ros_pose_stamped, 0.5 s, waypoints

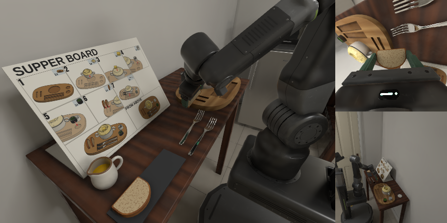R 370 39 85, 30 -50 -81, 16 86 -48, 85. Base. Camera 122 530 365, 50 -67 -54, -81 -59 -2
pose: {position: {x: 0.3698, y: 0.0389, z: 0.0851}, orientation: {x: 0.039, y: 0.950, z: -0.258, w: 0.170}}
gripper: {position: 0.0851}
base: {forward: 0.0000, left: 0.0000, turn_left: 0.000}

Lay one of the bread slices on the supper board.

pose: {position: {x: 0.3856, y: -0.0254, z: 0.0813}, orientation: {x: 0.417, y: 0.871, z: -0.195, w: 0.170}}
gripper: {position: 0.0792}
